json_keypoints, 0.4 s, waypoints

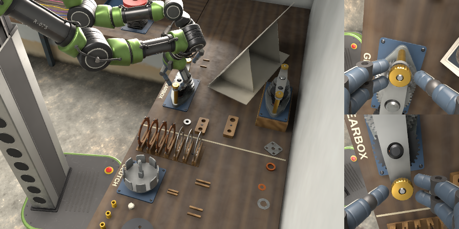R 519 91 945, 3 -1 -100, 95 -30 3, 31, tips 0 -24 145, 12 23 147, -12 24 147. L 562 253 944, -3 0 -100, 99 -13 -3, 30, tips 0 24 145, 12 -23 147, -12 -23 147. Base. Camera 609 -948 1863, -7 69 -72, 100 9 -1
{"right": {"points": [515.5, 91.4, 1064.8, 494.8, 98.5, 944.1, 542.9, 83.1, 945.5], "thumb": [0.0, -24.2, 145.0], "index": [11.5, 23.1, 146.6], "middle": [-11.5, 23.8, 147.1]}, "left": {"points": [565.0, 253.0, 1064.1, 586.3, 249.6, 943.4, 536.7, 255.9, 944.8], "thumb": [0.0, 23.9, 145.2], "index": [11.5, -23.3, 146.9], "middle": [-11.5, -23.2, 147.0]}, "base": [0.0, 0.0, 0.000]}

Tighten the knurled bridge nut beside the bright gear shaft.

{"right": {"points": [515.5, 90.8, 1064.6, 495.0, 97.4, 944.0, 541.7, 83.6, 945.2], "thumb": [0.0, -22.3, 145.0], "index": [11.5, 20.7, 146.5], "middle": [-11.5, 20.9, 146.6]}, "left": {"points": [564.4, 252.6, 1064.0, 585.0, 249.7, 943.4, 537.4, 255.0, 944.7], "thumb": [0.0, 21.9, 145.6], "index": [11.5, -20.4, 146.9], "middle": [-11.5, -20.2, 147.0]}, "base": [-0.1, 0.0, 0.000]}
